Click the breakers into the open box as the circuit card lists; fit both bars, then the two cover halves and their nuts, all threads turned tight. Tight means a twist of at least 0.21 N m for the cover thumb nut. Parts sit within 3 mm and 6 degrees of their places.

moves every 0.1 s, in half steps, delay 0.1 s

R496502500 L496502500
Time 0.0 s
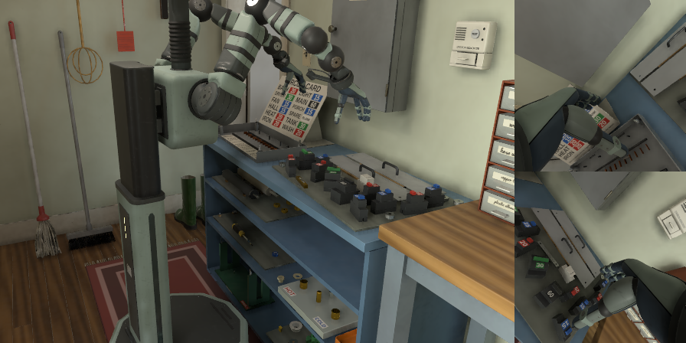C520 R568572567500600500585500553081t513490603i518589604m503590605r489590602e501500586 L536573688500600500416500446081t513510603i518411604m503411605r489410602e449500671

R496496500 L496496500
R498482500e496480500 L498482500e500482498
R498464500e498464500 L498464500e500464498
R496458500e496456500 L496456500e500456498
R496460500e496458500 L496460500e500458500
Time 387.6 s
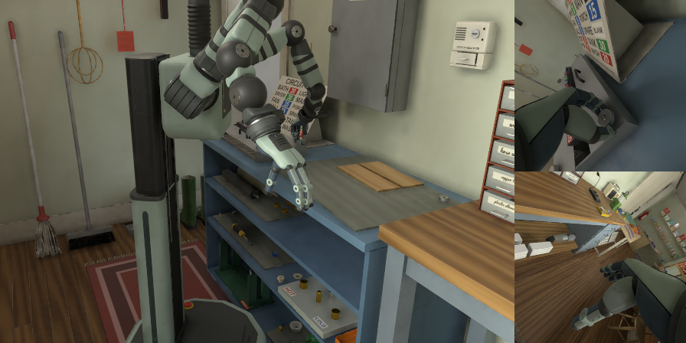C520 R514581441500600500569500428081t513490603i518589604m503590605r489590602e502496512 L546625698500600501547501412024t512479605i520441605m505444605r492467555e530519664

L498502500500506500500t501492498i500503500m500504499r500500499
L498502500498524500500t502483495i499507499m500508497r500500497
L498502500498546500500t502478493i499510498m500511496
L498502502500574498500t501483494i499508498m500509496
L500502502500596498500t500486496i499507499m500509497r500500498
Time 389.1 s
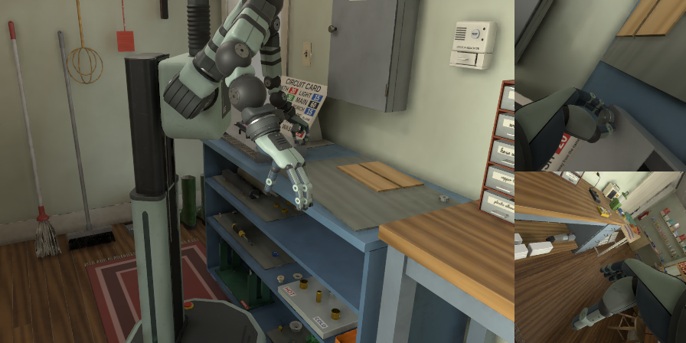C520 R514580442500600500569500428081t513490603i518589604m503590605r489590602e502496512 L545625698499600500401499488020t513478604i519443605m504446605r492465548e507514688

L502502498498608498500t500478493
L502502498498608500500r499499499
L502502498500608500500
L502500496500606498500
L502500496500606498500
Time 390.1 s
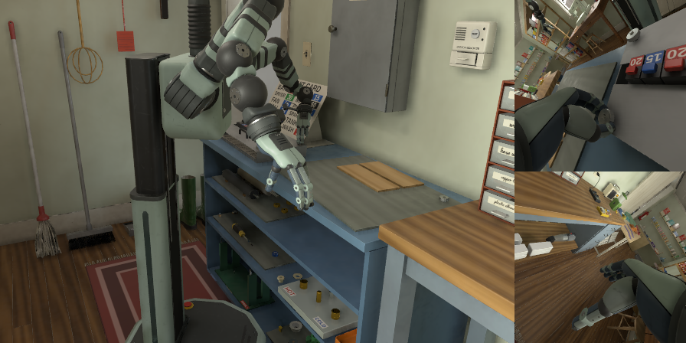C520 R514580442500600500569500428081t513490603i518589604m503590605r489590602e502496512 L546625698500600500517500598020t513477604i520443605m504445605r491464547e517536691

hold
Lt499482494i499508498m501509496
Lt498486496i500506499m501508497
hold
L500498494
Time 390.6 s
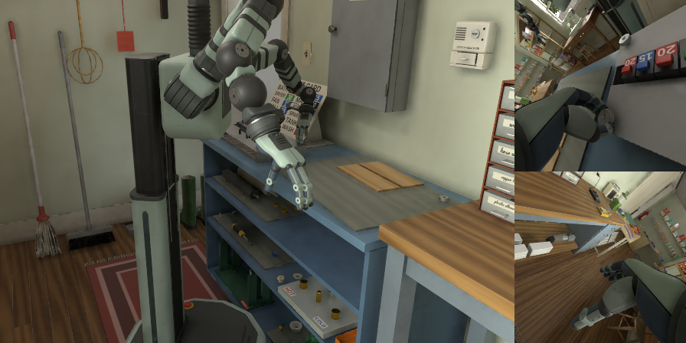C520 R514580442500600500569500428081t513490603i518589604m503590605r489590602e502496512 L546625698500600500523500597021t512477604i520443605m505445605r491464547e517537690

Lt499485496
Lt500482494
Lt501480493i498506498m499509496
Lt501477492i498508497m499510495
L498500498t501478492
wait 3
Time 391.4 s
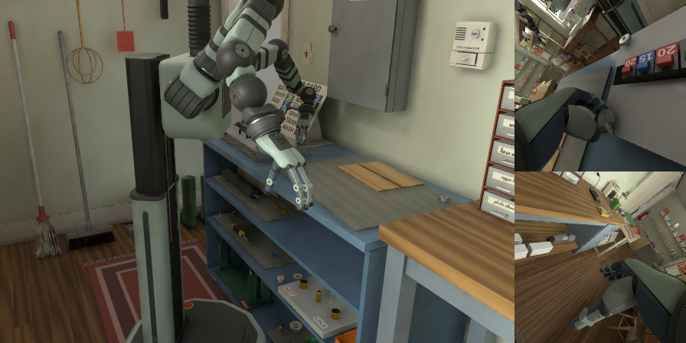C520 R514580442500600500569500428081t513490603i518589604m503590605r489590602e502496512 L546625698499600500523500597020t511477604i520444605m505445605r491464547e518537690

Lt502480493m500510496
L500498496500498500500t501490497i499504499m500505498
L500498494500492500500t500501500i500500501m500501500
L500498494500474498500i500499500m500499500
L500498496500454498500i500499500
L498500498500426500500t500499500i500499500m500498500
L496502500500404502500t500500499i500498500m500497500
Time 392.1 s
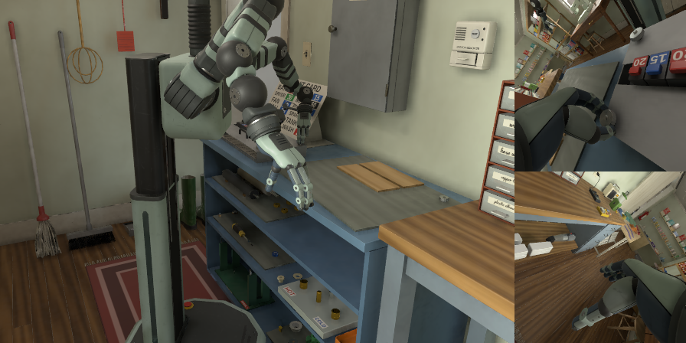C520 R514581442500600500569500428081t513490603i518589604m503590605r489590602e502496512 L546625697500600500496500600024t511481604i520443605m505444605r491464547e514532691

L496502500500396502500
L496502498500394502500i500500499
L498500498502394502500t502499500i500501500
L498502498502394500500t502498500
L498502498502396500500
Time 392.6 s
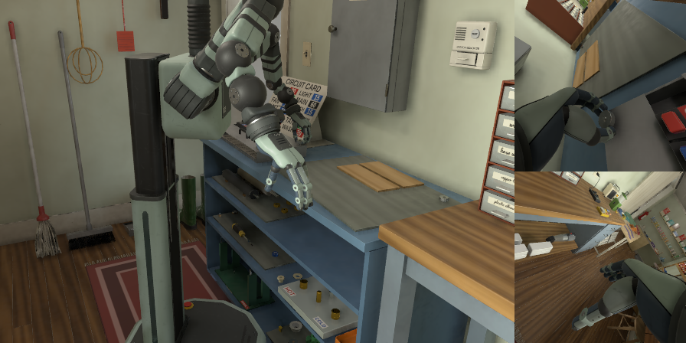C520 R514580442500600500569500428081t513490603i518589604m503590605r489590602e502496512 L546625698499600500414500551027t511482604i520442605m505442605r491464547e508519690

L498502498502396500500
L498500498502400500500t501498500
L498500498500404500500
L498502500500412500500t500499500e537472439
L498502500502418500500t499500500
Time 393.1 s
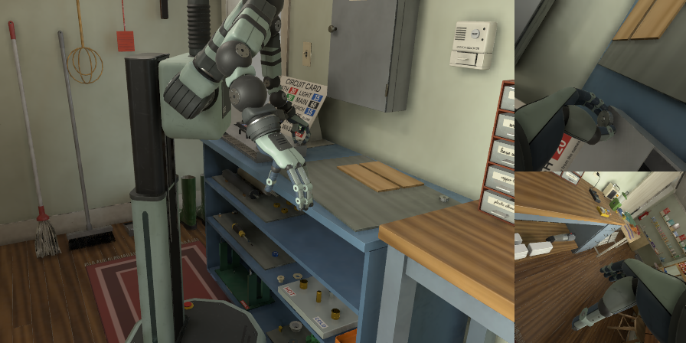C520 R514581442500600500569500428081t513490603i518589604m503590605r489590602e502497512 L546625697500600499409499459025t512480604i520443605m505441605r491464547e513511680

L498502498502422500500t499501500e549488428
L498502498500424502500
L498502500500424502500
L498502500500416502500m500502499
L498502500500404500500
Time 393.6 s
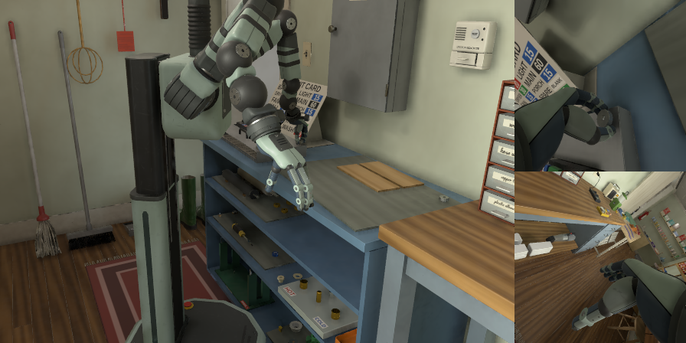C520 R514581442500600500569500428081t513490603i518589604m503590605r489590602e502496512 L546625697500600500454499411027t511480604i520442605m505440605r491464547e524512665

L496502500502396500500i500501499m500503499
L498502498502394502500
L498502498500410502500
L498502498500452500500m499502500
Li499502500
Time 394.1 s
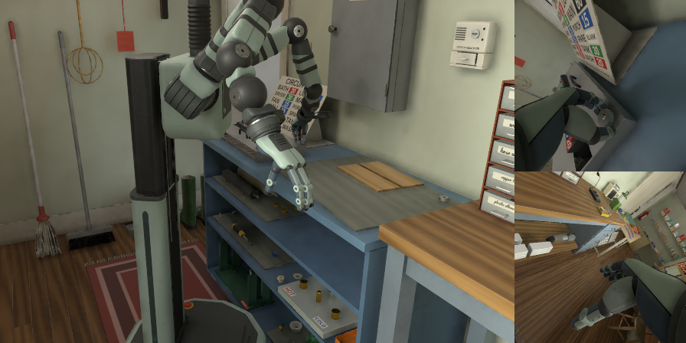C520 R514581442500600500569500428081t513490603i518589604m503590605r489590602e502496512 L546625697500600500546500411026t511481604i521441605m505442604r491464547e531518658

hold
hold
Lt501498500i499499500m501499500r501502509
Lt501496500i500498500
L498502500
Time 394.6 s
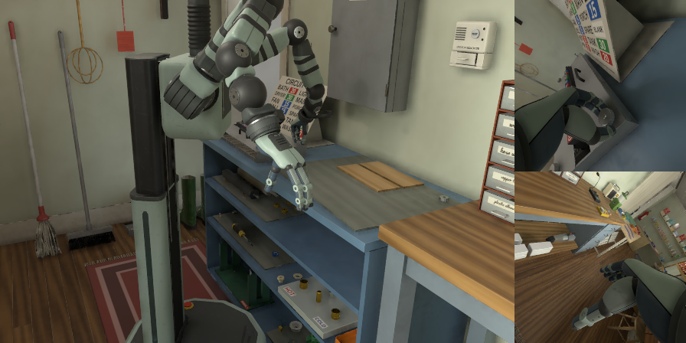C520 R514581442500600500569500428081t513490603i518589604m503590605r489590602e502496512 L546625697500600500548500412026t512480604i520440605m505442605r491466551e531518658

L498502500500502500500
Lt501497500i500499500
L498502502500504500500
L498502502500522500500t500500501
L498502502500546500500t501496499i499503500m500502500r500500499
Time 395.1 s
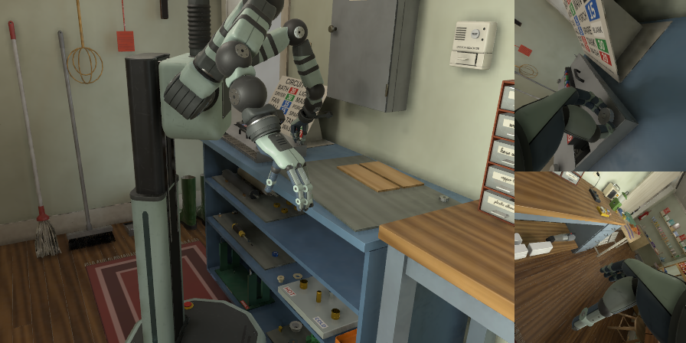C520 R514581441500600500569500428081t513490603i518589604m503590605r489590602e502496512 L546625697500600500546500411024t512476604i520438605m505441605r492466556e531518658

L498502502498574498500t501491498i499505500m500504499r500500497
L496502502498596498500
L496502502500604498500t500490497i500504499m500506498
L498502502500600498500t500487496i500506499m500507498r500500498
L500502502500590498500t500485495i499507498m500508497r500500498e453476560
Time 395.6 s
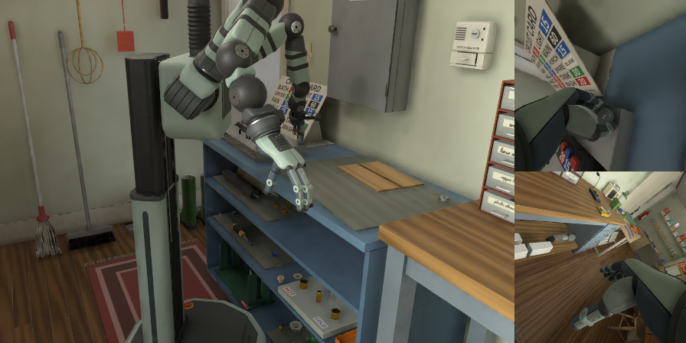C520 R514581441500600500569500428081t513490603i518589604m503590605r489590602e502496512 L545625697499600500466500406021t514475604i520441605m505442605r492466553e525512664

L500502502500580498500t500483494i499508498m500509497r500500498
L500502502500574500500t500481493i499509498m500510497r500500498
L500502502500576500500t500480493r500500498
L502500502500578498500r500500498
L502502500498582498500r500500498
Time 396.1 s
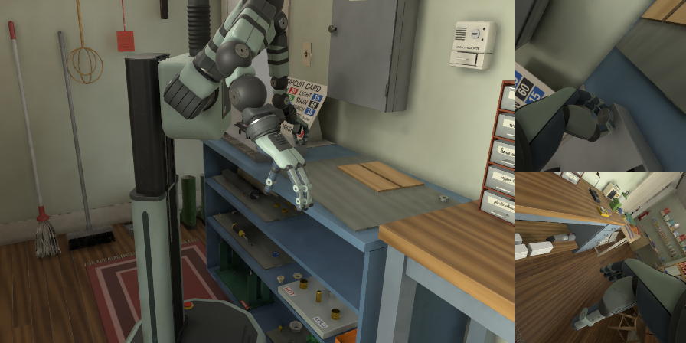C520 R514581442500600500569500428081t513490603i518589604m503590605r489590602e502496512 L545625698499600500414499448020t513475604i520442605m505443605r492466550e513511679

L502502500498596500500
L504500500500606498500
L504500498500608498500r500499499
L502500498498608498500
L502500498498608500500
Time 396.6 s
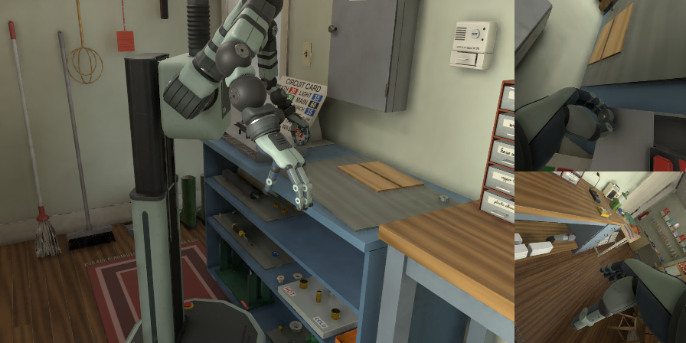C520 R514580442500600500569500428081t513490603i518589604m503590605r489590602e502497512 L545625698500600501410500545020t513476604i520442605m505443605r492465548e508520691

L502500496500608500500
L502500494500608500500t501479492r499499499
L502500494498608500500
L500500494498610500500
L498498494500592500500
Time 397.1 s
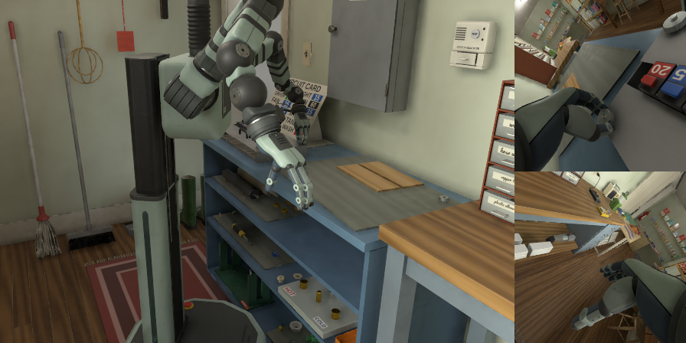C520 R514580442500600500569500428081t513490603i518589604m503590605r489590602e502497512 L545625698500600500481500598020t513476604i520443605m505444605r491464547e513531692

L498498494500550502500
hold
hold
hold
L498500498500500500500
